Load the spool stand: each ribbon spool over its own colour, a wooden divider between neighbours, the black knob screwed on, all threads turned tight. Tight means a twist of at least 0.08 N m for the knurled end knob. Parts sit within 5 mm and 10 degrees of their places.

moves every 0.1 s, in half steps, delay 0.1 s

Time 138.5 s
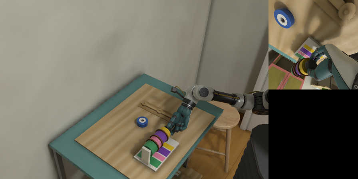C539 R540733468438499422507600493027t514525624i524567625m506567625r490541557l479541552e649711491

R498502500426498405500t503515496i499496499m500496499r500502499
R498502498437498420500t502509498i500498499m500498499r500501500
R500502498463498454500t501501500i500499500m500499500r500499500
R500504498498498498500t501497500i500501500m500501500l500499501
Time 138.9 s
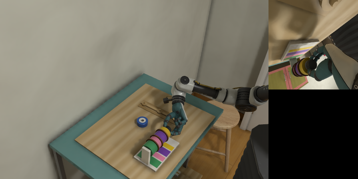C539 R540733468438500421562562451026t513526624i523568625m506567625r490543556l478542551e630708492

R500504498537500546500t501496500i500503500m500502500
R500504498560500578500
R502500498570500591500i500501500
R502500498572500593500m500501500r500500501
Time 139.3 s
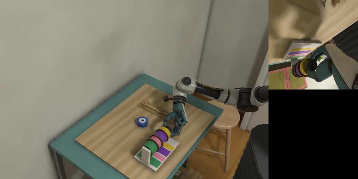C539 R540733469438500421546581464032t514522624i524570625m506569625r490541556l478541552e636709492

R500500496574500595500m500501500
R500500496572500593500
R500500496572500593500t501500500i500501500m500501500r500500502l501499502
R500502498567502587500m500501500r500498503l501498503
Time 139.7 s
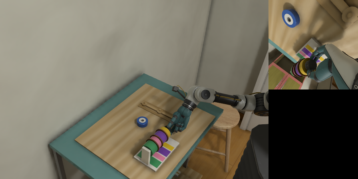C539 R540733468439500421482597514033t514522624i524570625m506570625r490541557l478541552e655713488

R500504498560502578500t501500501i500502501r500499506l501499505
R498506498554502571500m500501501r500500504
R498506500542502554500t500504500i500496500m500496500r500501505l500500504
R498504500521502528500t500502500i500499500m501500500
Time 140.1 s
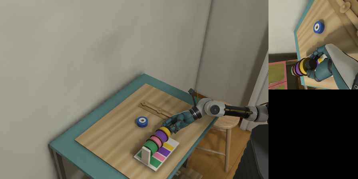C539 R540732468439500420435557550035t515521624i524572625m506572625r490540563l479539557e666717477

R500504498496502496500t501511498i499495499m500496499r500500501l500500501
R500504498472500465500t502521495i499491498m500491497r500500497l501501498
R498502498458500446500t503529490i499486496m499487495
R496504498449500433500t502522493i499489497m499490496r500500497l501500497
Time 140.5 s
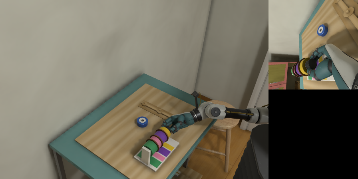C539 R540733468439499421434555551026t515527624i523569625m506568625r490540564l479539558e666717477

R498504500439500420500t502520494m500490497r500500497l500500498
R498506500430500409500t502518495i498491498m500492498l500500498
R498506498428498405500t501516495i499492498m500493498r499500497l500500498
R498504498426498403500t501514496i499494499m500495499l500501498
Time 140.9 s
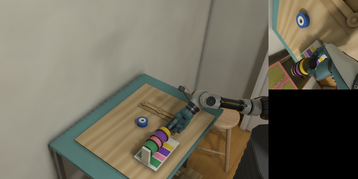C539 R540733468438499422484598512025t515526624i524567625m506567624r491540560l479540555e653712489

R498504498426498405500t501513497i499496499m500497499r500501497l500501498
R500504498428498405500t502512497i499497499l500501498
R500504498426498403500t503511497m500497499r500501498l500501498
R500502498440498422500t501506499i500498500m500498500r499500500l500500499
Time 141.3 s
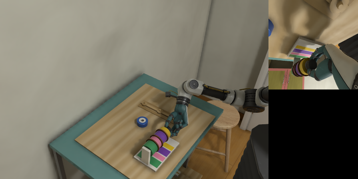C539 R540733468438500422540586468026t514525624i523567625m506567625r490541557l478541552e639709492

R500502498468498459500t500501500i500499500m500499500r500499501l500500501
R500502498502498504500t500498500i500502500m500502500
R500502498539500550500t501496500i500504500m500504500r500500501
R500502498563500580500m500503500
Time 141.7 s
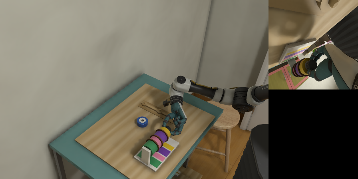C539 R540733469439500421561563453030t513524624i523568625m506569625r490540558l478541553e632708492

R502500496572500591500i500501500
R502500498572500593500
R500500498572500595500i500501500r500500502l500500502
R500500498572500593500t501500500m500501500r500500504
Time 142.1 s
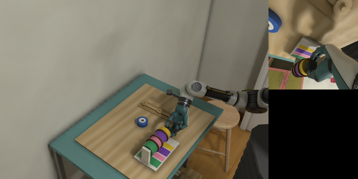C539 R540733468439500421514599490034t514521624i523570625m506571625r490541558l478541553e647711491

R500500496572500593500l501498503
R500502496567502587500r500500503l501498503
R498504498560502578500r500500502l501499503
R498504500556502571500t500501500m500499500r500500504l500500503
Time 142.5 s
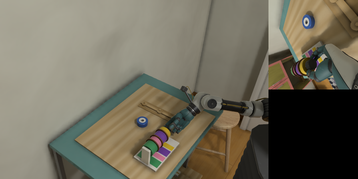C539 R540732468439500420452580536036t515521624i524572625m506572625r490541562l479539556e662716482

R500504500542502552500t500505500i500496500m500495500
R500504498519502526500
R500504498493502493500t500504500i500496500
R498504498470500463500t501507499m500497499r500500499
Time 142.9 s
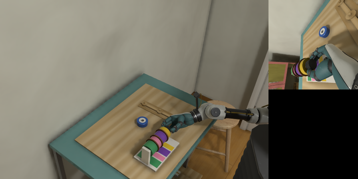C539 R540733468439500421429544555029t515525624i524569625m506568625r490540566l478539559e667717476

R498502498458500444500t501513497i499495499m500494498r500500497l501500497
R498502498447500431500t502514496i499495498
R496502498437500418500t502515496i499492498m499492498r500500497
R496504500430500411500r500500497l501500498
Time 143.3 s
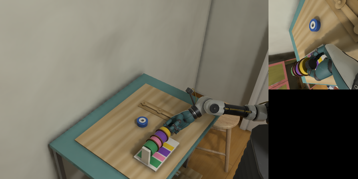C539 R540733468438499421450578538025t515527624i523568625m507567625r490540564l479539557e663716481

R498504500428498405500t502516496l501501498
R498504500426498405500t502515497i499494499m500495498r500500497l500500498
R498504500428498405500t502513497i500496499m500496498l500500498
R498504498428498405500t502511498i500497500m501497499r500501497l500500498
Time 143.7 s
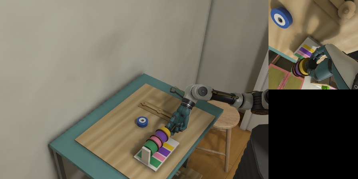C539 R540733468438499422511599490025t514526624i523566625m506565625r490540561l479540555e647711491

R498504498426498405500t503509498i500499499m501499499l500501498
R498502498440498426500t502505500i500499500m500499500r500500499l500500499
R498502498472498463500t501500500i499500500m499499500r500499501l500500501
R500504498509500509500t501497500i500501500m499501500
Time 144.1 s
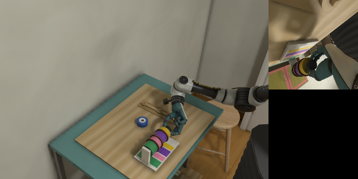C539 R540733468438500421563559450026t513525624i524567625m506567625r490541558l479540552e629707492

R500504498542500554500t501495500i500503500m500503500r500500501
R500502498563500582500i500504500r500500501
R500500498572500593500t500498500i500502500
R502500496574500593500t501500500i500501500m500502500r500500502l500500502
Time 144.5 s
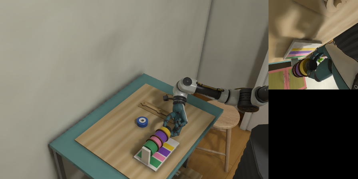C539 R540733468438500421543584467034t513521624i523570625m506570625r490540559l479540553e637709492

R502500496572500593500i500501500l500500503
R500500496570500593500m500502500r500500502l500500503
R498502498572500593500t501500500i500501500r500500502l500500503
R498502498567502587500r500500502
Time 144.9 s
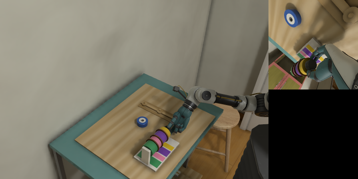C539 R540733468439500421478596516036t514521624i523571625m506572625r490540562l478540556e656714487

R500502498560502576500r500500502
R500504498553502569500t501503500i500498500m501497500r500500503l501499502
R500506500537502548500t500505500i500496500m501495500
R498506500517502524500t500505500i500496500
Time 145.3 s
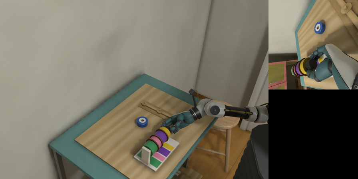C539 R540732468439500420434555551035t515521624i523571625m506572625r491540564l478540559e666717477

Rt500506499m500497499
Rt501514497i499494499m499494498r500500498l500500498
Rt501517495i499493498m499493497r500500497
Rt501515496i499494498l501500497
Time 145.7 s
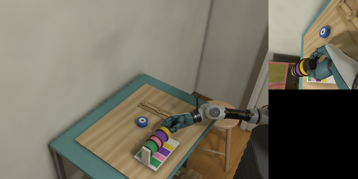C539 R540733468439499421429543555026t515526624i523567625m506567625r491540565l479539559e667717476

Rt501515496i500493498m500493498r500500497
R500504498488500483500t501514497i500494499r500500497l501501497
R500504498470500459500m500494498
R498504498456500442500t500512497i499495499m500494498r499500497l500500498
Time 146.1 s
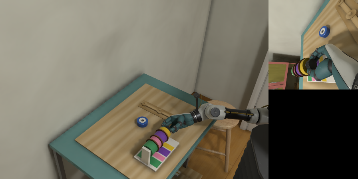C539 R540733468439499421430548554026t515526624i524567625m506567625r491540561l480539556e666717476

R498504498447500431500t500510498m500495499l500500498
R498504498437500418500t500509498i499497499m500496499r500501497l500500498
R498504498430500409500t500508498m500497499r500501498l500501498
R498504498428498405500t500507498i499498499r500501499
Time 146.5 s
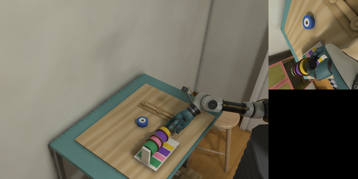C539 R540733468438499421464589527026t515526624i524567625m507567625r490540558l479540553e659715484

R498504498426498405500t500507499i500499500m500498500r499502500
R500504498426498405500t500508498
R500502498426498405500t501513498i500497500m499497499l500501500
R498502498428498407500t502511498r500501499
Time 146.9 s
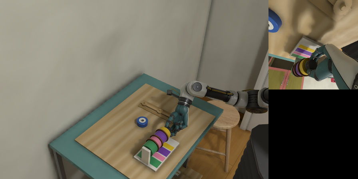C539 R540733468438500422530593476027t514524624i524567625m507567625r490542557l479541552e642710492

R498502496445498431500t501505499i500499499m500498499r500500499
R500502496t500499500i500501500m501500500r500499500l500499500
R500502496512500515500t500496500i500503500m501502500
R500502498546500557500t501495500i500504500m500504500
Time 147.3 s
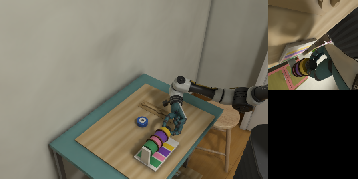C539 R540733468439500421566555449028t513525624i524567625m506568625r490542557l478541552e628707492

R500502498567500583500m500503500
R502500498572500593500t500499500m500503500r500500501l501500501
R502500498572500593500t501501500i500501500r500500503
R500500496572500595500r500499503l501499505
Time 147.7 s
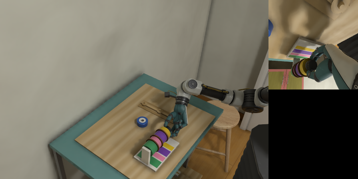C539 R540733468439500421527594479036t514520624i524571625m507572625r490541558l478540552e642710492

R498500496572502593500i500501501
R498502498572502593500r500500502
R500502498567502587500i500501500r500500502l500500502
R500504498558502576500r500500502l500500502
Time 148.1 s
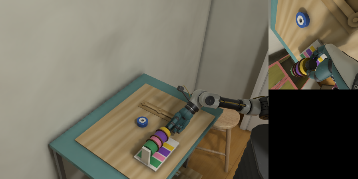C539 R540733468439500421455582535036t515521624i524572626m507573625r490541562l479539557e662716480

R500504498551502567500t500504500i500495500m499496500r500499504l500500502
R498506500535502547500t501506499i499496500m499497499r500500503
Rt500502500i500498500m500497500
R498504498488500485500t501507499i499496499m500496499
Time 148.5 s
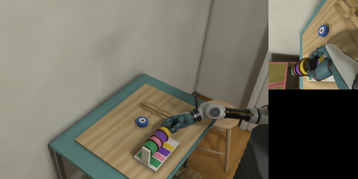C539 R540733468439500421430546554030t515524624i524569626m506570625r490540565l478539559e666717476

R500504498468500459500t501516496i499492498m500492498r500500497l501500498
R498502498456500442500t502523493i499488497m500490496
R498502498446500429500t502520494i499490497m500492497r500500497l501500497
R498504500437500416500t502518495r500500497
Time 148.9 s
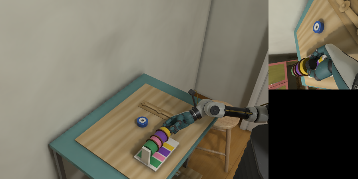C539 R540733468439499421442569544025t515527624i524567625m506567625r490540563l479539558e664717478

R498504500430500409500t503516496i499491498l501500498
R498504500426498405500t503514497i499493499m499495499r500500497l500500498
R498504500426498405500t503512497i499494499m500496499l500500498
R498504500428498405500t503511498i499496499m500498500r500501497l500500498
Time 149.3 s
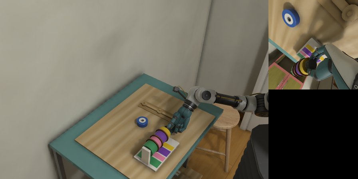C539 R540733468438499422497600501025t514526624i524566625m506566624r490540560l479540555e651712489

R498504498428498405500t503508498i499497499m500499499l500501498
R498504498426498405500t503506499i500498500m500499500
R498502498447498433500t501503500i500499500m500499500r500500501
Rt501500500i500501500m501500500r500499501l500499501
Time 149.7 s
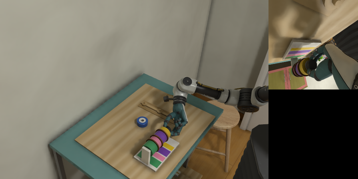C539 R540733468438500422557568454026t514525624i523566625m506566625r490541558l479540552e632708492

R500502498516498520500t501498500i500502500m500502500
R500502498549500561500t501496500i500504500m500504500
R500502498567500585500
R502500498572500591500i500503500r500500501l501500501
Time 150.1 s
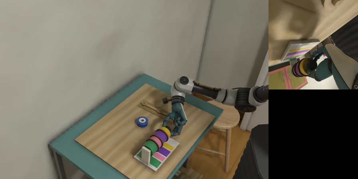C539 R539733468438500421546581464033t514522624i524570626m506570625r490540559l478539553e638710492

R500500498572500591500t501500500m500501500r500500502l500500503
R500502496572500593500m500501500l500500503
R500502496572500593500r500500502l500500503
R500502498572500593500r500500502
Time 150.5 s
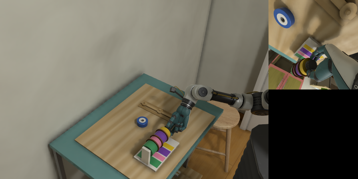C539 R540733468439500421484598513035t514521624i524572626m506572625r490540561l478539556e656714486

R500502498565502588500r500500502l501500502
R500502498558502576500r500500502
R498506500551502565500t500505500i500495500m500495500r500500504l500500502
R498506500532502541500t501507499i500496499m500497499r500500502l500500501
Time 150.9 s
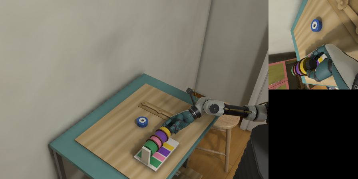C539 R540732468439500421439564547035t515521624i524572626m506572625r490540563l479539558e665717478

Rt500503500i500496500m500497500r500500502l500500501
R500504498486500483500t501507498i499497499m500497499r500501500l500500499
R498504498465500457500t501513497i499494499m500494498r500500497l501500497
R498504498454500441500t501515496i499493498m500493498
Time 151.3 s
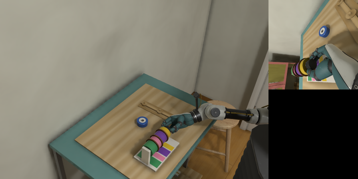C539 R540733468439500421431549553028t515525624i524568625m506568625r490540566l479539559e666718476

R498504498444500427500i499493498r500500497l501501497
R498504498435500416500r500500497l500500498
R498504498430500409500t500515496l500500498
R498504498428498405500r500500497l500500498
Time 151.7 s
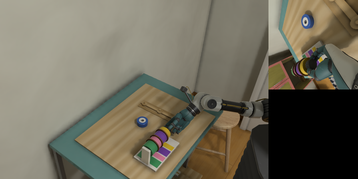C539 R540733468438499422475595519026t516526624i524567625m507567625r491540561l479540555e655714487

R500504498428498405500
R500504498426498405500t501514496i499495499m499496498r499501497l500501498
R500504498426498407500
R500504498428498409500t501511498i500497500m500497499
